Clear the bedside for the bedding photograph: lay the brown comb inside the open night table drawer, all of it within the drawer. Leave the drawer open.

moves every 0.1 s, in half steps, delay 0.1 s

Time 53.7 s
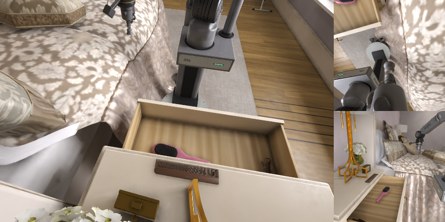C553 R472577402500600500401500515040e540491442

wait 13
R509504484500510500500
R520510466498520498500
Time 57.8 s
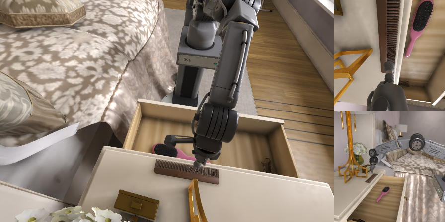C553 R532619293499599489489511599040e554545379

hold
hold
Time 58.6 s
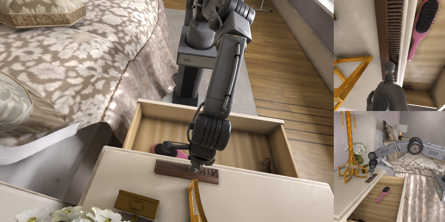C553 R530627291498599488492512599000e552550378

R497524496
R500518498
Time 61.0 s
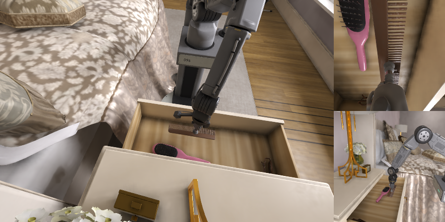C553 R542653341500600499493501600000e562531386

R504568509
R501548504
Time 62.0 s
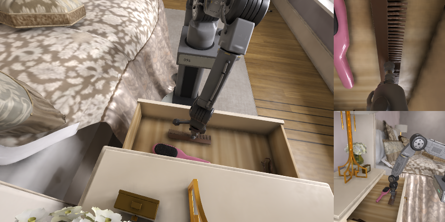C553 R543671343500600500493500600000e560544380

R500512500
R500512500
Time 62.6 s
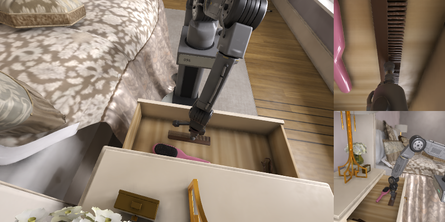C553 R543674343500600499493501600000e559546379

hold
hold
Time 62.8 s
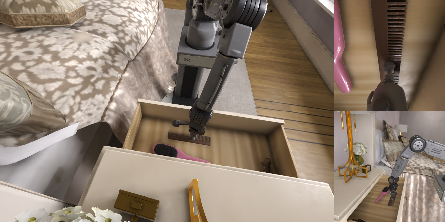C553 R543674343500600500493500600000e559546379

hold
hold
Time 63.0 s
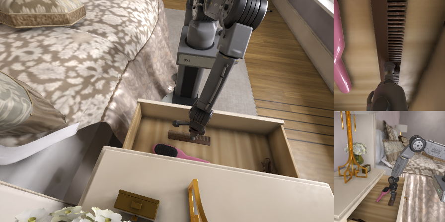C553 R543674343500600500493500600000e559546379

hold
R500500500500500500530
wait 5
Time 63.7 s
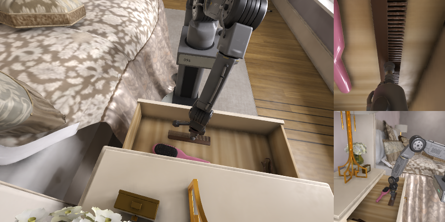C553 R543674343500600500493500600000e559546379

hold
hold
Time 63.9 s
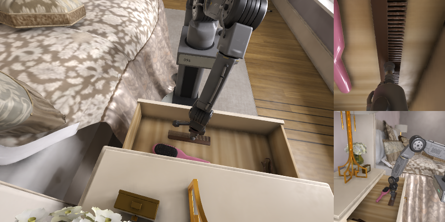C553 R543674343500600500493500600040e559546379

hold
hold
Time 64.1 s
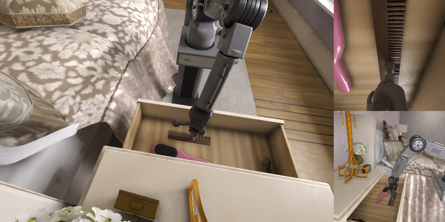C553 R543674343500600500493500600040e559546379

R500500500
R500496500
R500488500
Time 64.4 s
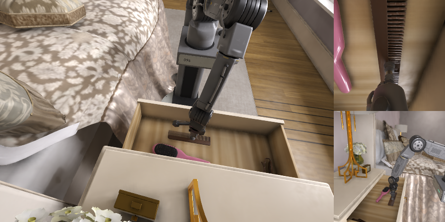C553 R543673343500600500493500600040e559546379

R500474500
R500454500
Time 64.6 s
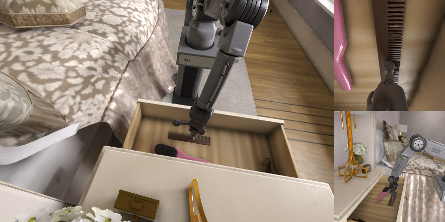C553 R543672343500600500493500600040e559545379

R500432502
R500416502
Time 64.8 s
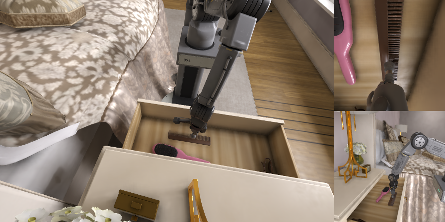C553 R543665343500600500493500600040e560541381

R501408504
R501406506
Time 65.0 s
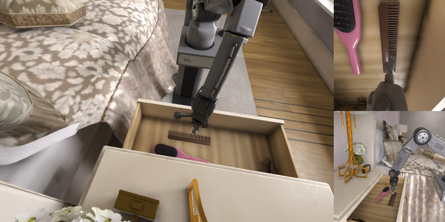C553 R543656344500600500493500600040e561534384

R501406508
R500408512
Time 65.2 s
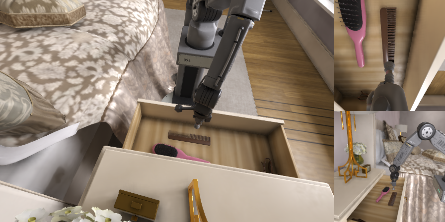C553 R543645345500600500493500600040e563526389

R501414518
R502426520
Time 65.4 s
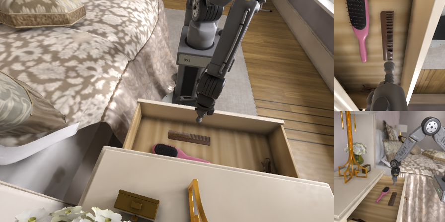C553 R543635346500600500493500600040e564519395

R501448518
R500470512
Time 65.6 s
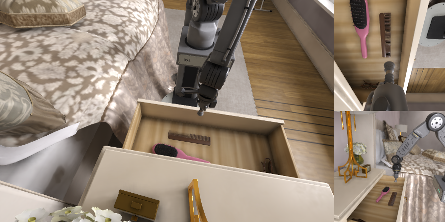C553 R543629348500600500493500600040e565513400

R501486506
hold
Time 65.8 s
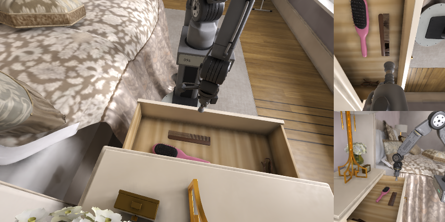C553 R543625350500600500493500600040e565510403

hold
hold
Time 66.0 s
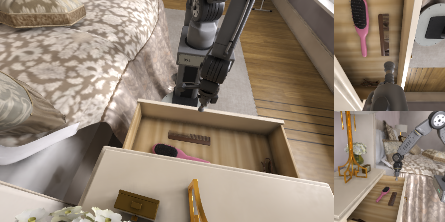C553 R543624350500600500493500600040e565510404

hold
hold
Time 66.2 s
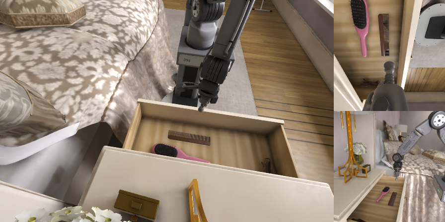C553 R543624350500600500493500600040e565510404

hold
hold
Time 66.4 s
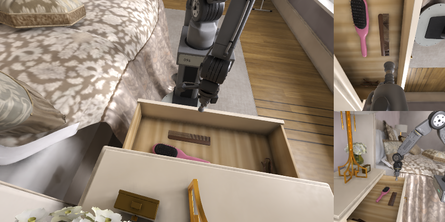C553 R543624350500600500493500600040e565510404

hold
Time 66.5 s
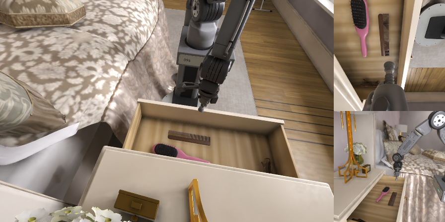C553 R543624350500600500493500600040e565510404

hold
hold
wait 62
done
